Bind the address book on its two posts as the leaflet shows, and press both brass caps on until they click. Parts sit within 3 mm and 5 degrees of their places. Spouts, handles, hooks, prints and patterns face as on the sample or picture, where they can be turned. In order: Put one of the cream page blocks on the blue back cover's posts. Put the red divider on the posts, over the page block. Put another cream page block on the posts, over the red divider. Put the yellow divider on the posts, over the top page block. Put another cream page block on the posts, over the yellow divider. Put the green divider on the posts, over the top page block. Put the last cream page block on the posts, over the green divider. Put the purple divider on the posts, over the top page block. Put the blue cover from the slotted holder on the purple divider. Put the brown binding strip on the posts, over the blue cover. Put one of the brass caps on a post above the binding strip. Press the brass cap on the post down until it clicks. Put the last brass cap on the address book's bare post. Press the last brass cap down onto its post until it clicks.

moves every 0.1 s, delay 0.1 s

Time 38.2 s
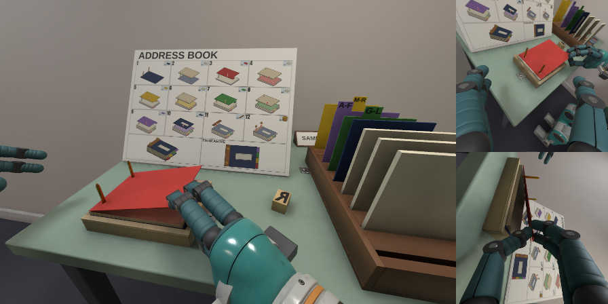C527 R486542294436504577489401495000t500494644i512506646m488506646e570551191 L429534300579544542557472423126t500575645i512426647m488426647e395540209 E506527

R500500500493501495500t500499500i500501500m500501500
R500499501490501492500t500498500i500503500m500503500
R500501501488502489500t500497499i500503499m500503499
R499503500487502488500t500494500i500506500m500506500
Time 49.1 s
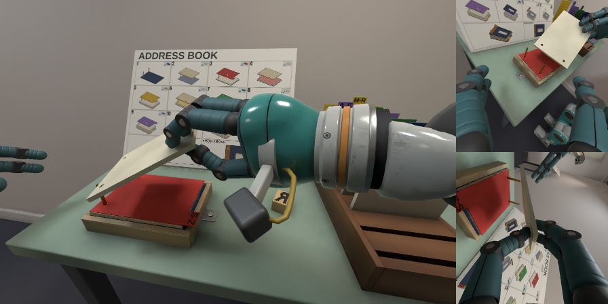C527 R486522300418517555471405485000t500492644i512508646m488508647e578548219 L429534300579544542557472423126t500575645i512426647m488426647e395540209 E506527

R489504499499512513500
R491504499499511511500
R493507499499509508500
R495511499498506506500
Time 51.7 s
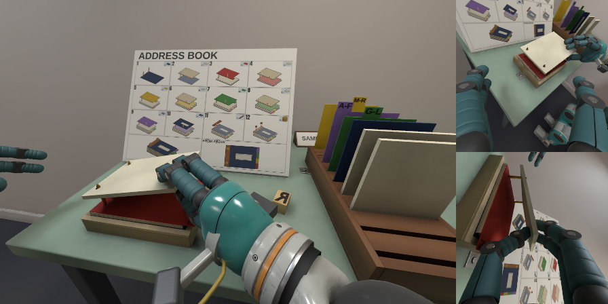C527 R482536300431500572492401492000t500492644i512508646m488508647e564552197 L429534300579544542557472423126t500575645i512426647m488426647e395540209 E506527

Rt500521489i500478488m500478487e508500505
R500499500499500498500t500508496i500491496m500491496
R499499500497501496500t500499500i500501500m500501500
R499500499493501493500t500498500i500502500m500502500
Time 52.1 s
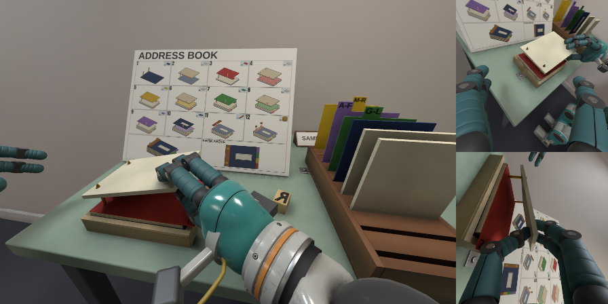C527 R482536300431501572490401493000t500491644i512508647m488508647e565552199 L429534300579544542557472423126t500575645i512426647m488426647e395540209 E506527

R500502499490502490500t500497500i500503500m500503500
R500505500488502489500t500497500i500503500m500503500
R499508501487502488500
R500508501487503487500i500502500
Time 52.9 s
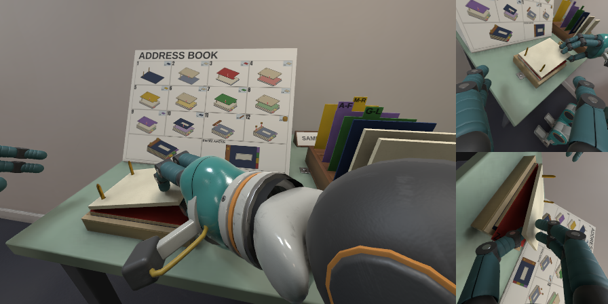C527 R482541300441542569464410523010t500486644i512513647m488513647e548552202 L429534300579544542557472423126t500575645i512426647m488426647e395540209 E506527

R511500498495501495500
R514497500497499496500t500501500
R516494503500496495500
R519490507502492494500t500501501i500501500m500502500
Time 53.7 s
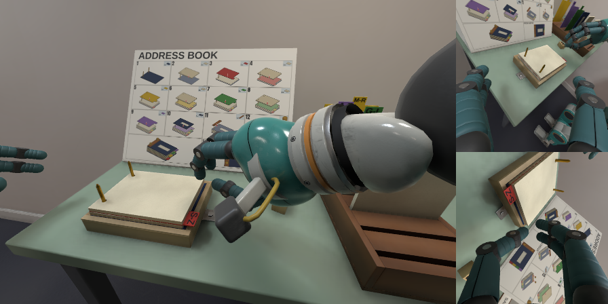C527 R496536303442555560444419519011t500486644i512514647m488514647e560551218 L429534300579544542557472423126t500575645i512426647m488426647e395540209 E506527

R523483513506487493500
R523483513506487493500e527487526
R523483513506487493500
R523483512506487493500
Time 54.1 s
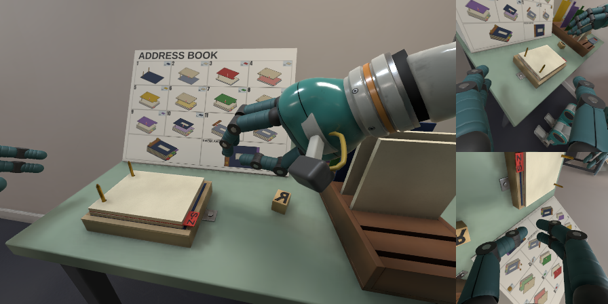C527 R506529308436556553434425499013t500485645i512515647m488515646e573546230 L429534300579544542557472423126t500575645i512426647m488426647e395540209 E506527

R524484513506487494500t500501500i500498500m500498500
R524484513507487494500t500503499i500496499m500498499
R523484513506487493500t500501500i500499500m500498500
R523484512506487493500t500504499i500497499m500498499
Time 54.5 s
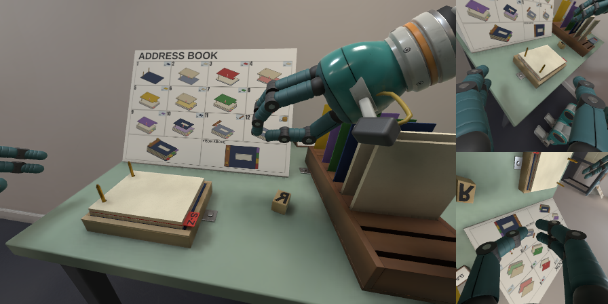C527 R516522313432558546429433478011t500485645i512513647m488514646e585538240 L429534300579544542557472423126t500575645i512426647m488426647e395540209 E506527

R524484513506487493500t500500501i500501500m500500501
R525485513506487493500e516480517
R525485513506487493500
R525486514506487493500t500499500
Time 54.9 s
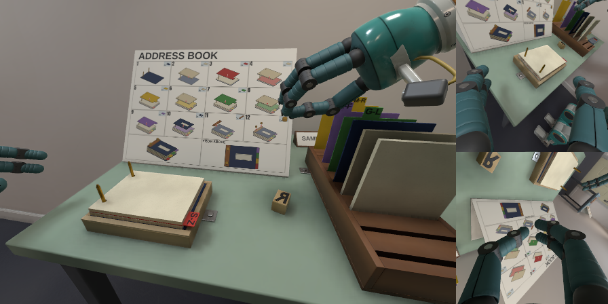C527 R525516318431561538428443461008t500487645i512512646m488513646e594529248 L429534300579544542557472423126t500575645i512426647m488426647e395540209 E506527

R525486514506487493500
R525487513506487493500
R526488513506488493500
R526490514506488493500
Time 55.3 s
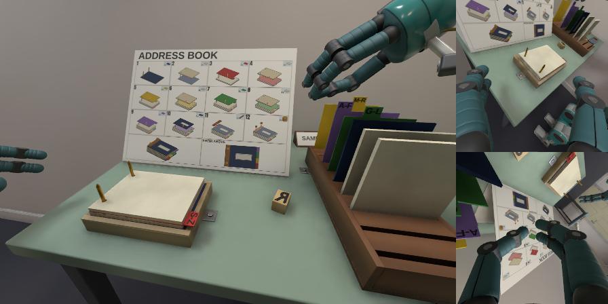C527 R537510324430565529433456440010t500486646i512513647m488513647e600519254 L429534300579544542557472423126t500575645i512426647m488426647e395540209 E506527

R526491514506487493500
R526491514506487493500
R526491514506487493500
R526493514506487493500e509473510
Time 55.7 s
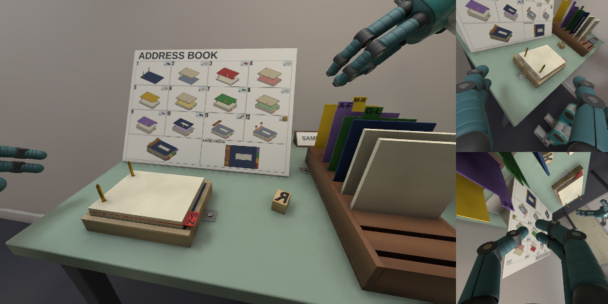C527 R549506330432570522443468424010t500486646i512513647m488513647e604509259 L429534300579544542557472423126t500575645i512426647m488426647e395540209 E506527

R527495514506487493500e510471508
R527497513506487493500
R525500513506487493500e505476508
R524506513505487493500e505476507
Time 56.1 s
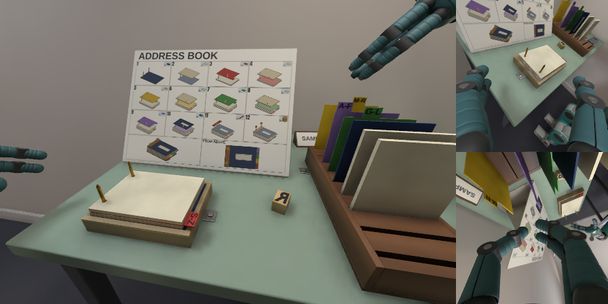C527 R560504336436575515457481412010t500486646i512513647m488513647e607498263 L429534300579544542557472423126t500575645i512426647m488426647e395540209 E506527

R525508512506487492500e502480506
R524511511506488493500e498485506
R522515510505488493500e496490507
R517513508504491495500e497493506
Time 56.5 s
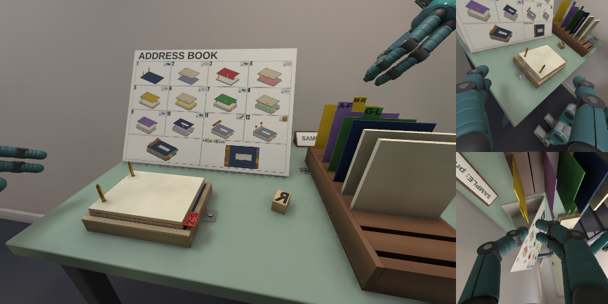C527 R571507341441580509473492404010t500486646i512513647m488513647e608489266 L429534300579544542557472423126t500575645i512426647m488426647e395540209 E506527

R510510505503494496500
R505503502
hold
R500501500500500500500
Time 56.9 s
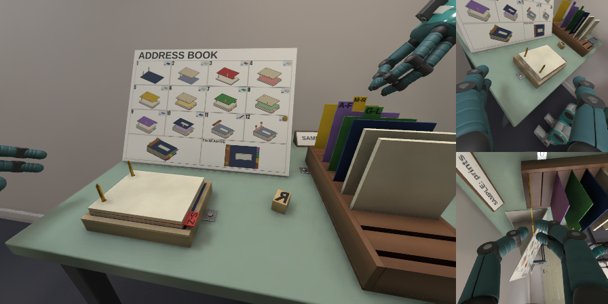C527 R576511343445583507483497402010t500486646i512513647m488513647e607487268 L429533300579544542557472423126t500575645i512426647m488426647e395540209 E506527

hold
hold
R496505501
R492510502
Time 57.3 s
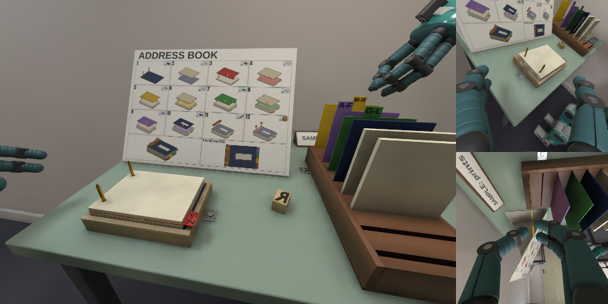C527 R576511343445583507483497402010t500486646i512513647m488513647e607487268 L429534300579544542557472423126t500575645i512426647m488426647e395540209 E506527

R490513502499499501500
R491513502
R492512501
R494510501
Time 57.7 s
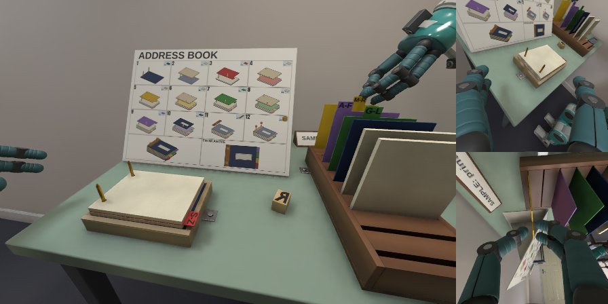C527 R572516344444583506484496401010t500486646i512513647m488513647e605489269 L429534300579544542557472423126t500575645i512426647m488426647e395540209 E506527

R497505501
R499502500
hold
Rt500505500i500495500m500494500
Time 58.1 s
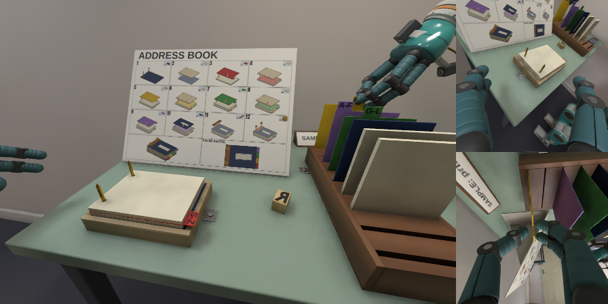C527 R571519344444583506484496401010t500486646i512513647m488513647e604491268 L429534300579544542557472423126t500575645i512426647m488426647e395540209 E506527

hold
Rt500505500i500495500m500494500
Rt500505500i500495500m500494500
Rt500501500i500499500m500498500
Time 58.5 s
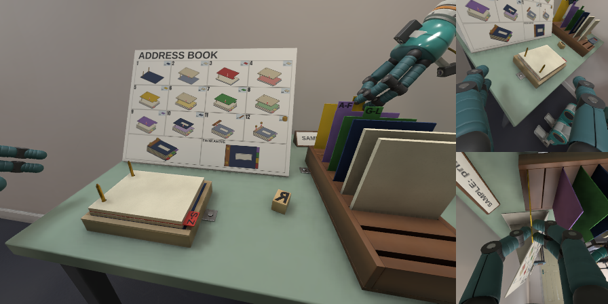C527 R571519344444583506484496401000t500491646i512508647m488508647e604491268 L429534300579544542557472423126t500575645i512426647m488426647e395540209 E506527

Rt500512494i500491496m500490495
Rt500523485i500483490m500481489
Rt500530479i500477486m500475485
Rm500476486
R500497500i500478488
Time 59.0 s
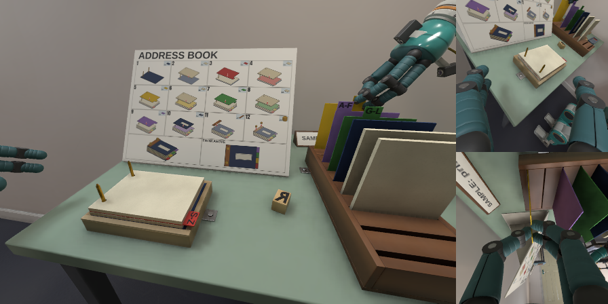C527 R571519344444583506484496401000t500493644i512506645m488506646e604491268 L429534300579544542557472423126t500575645i512426647m488426647e395540209 E506527

R500493500t500528481
R500485500
R500476500
R500467498500500501500
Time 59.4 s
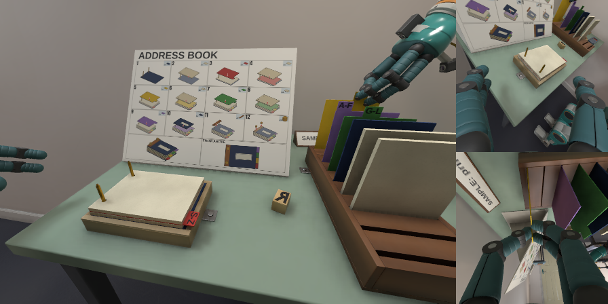C527 R571516344444583506484496401000t500494644i512506645m488506646e604490269 L429534300579544542557472423126t500575645i512426647m488426647e395540209 E506527

R500463496500500504500e505480501
R498459493499499507500e507478500
R497457491498499509500e505480500
R493458492498500511500e505482500
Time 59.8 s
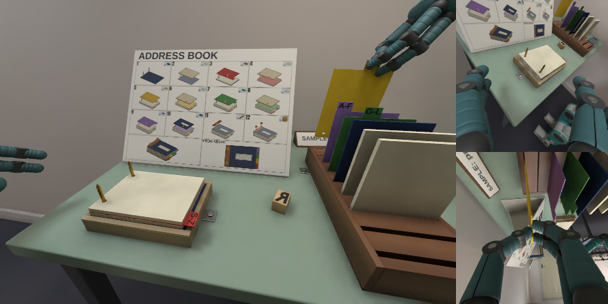C527 R570500342440580505485495401000t500494644i512506645m488506646e606482270 L429534300579544542557472423126t500575645i512426647m488426647e395540209 E506527

R490458495499500513500e502483501
R485464499498501514500
R479470503498503514500
R475479507498505514500
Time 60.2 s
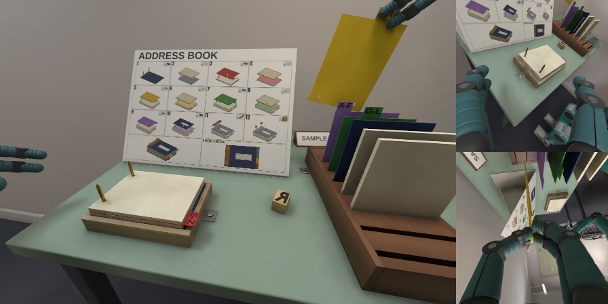C527 R566482340427568504485490402000t500494644i512506645m488506646e606475270 L429534300579544542557472422126t500575645i512426647m488426647e395540209 E506527

R473487509498506514500
R472495507497507513500
R470501504496507512500
R471505499495508512500
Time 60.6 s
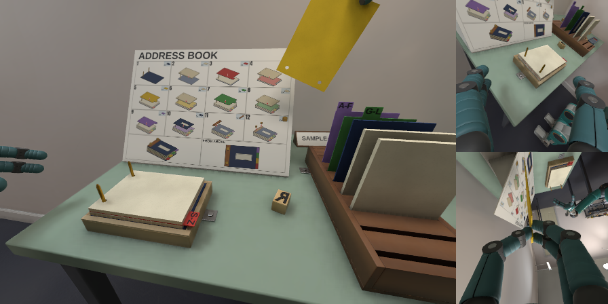C527 R554475343415552509480483404000t500494644i512506645m488506646e604480272 L429534300579544542557472423126t500575645i512426647m488426647e395540209 E506527

R471508494493509512500
R472511489492509512500
R471513485491509511500e506533483
R471515482490509511500m500475486
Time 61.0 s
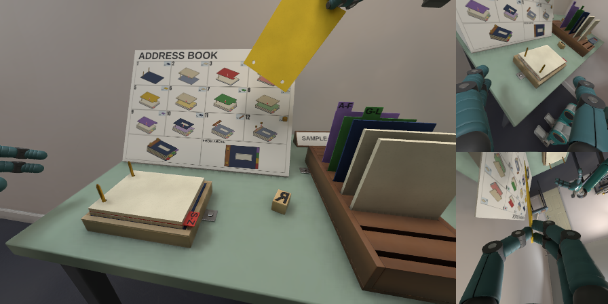C527 R541478341409538516471469409000t500494644i512506645m488506646e604493268 L429534300579544542557472423126t500575645i512426647m488426647e395540209 E506527

R471516480489509511500
R470517480489510511500
R470519479489510511500
R470521479488509511500
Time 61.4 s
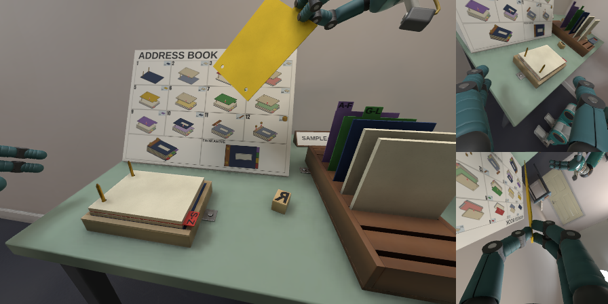C527 R528484333407527524465451420000t500494644i512506645m488506646e605507259 L429534300579544542557472423126t500575645i512426647m488426647e395540209 E506527

R470521479488509511500
R471521478488509510500
R472521477488510510500
R473521476488510510500
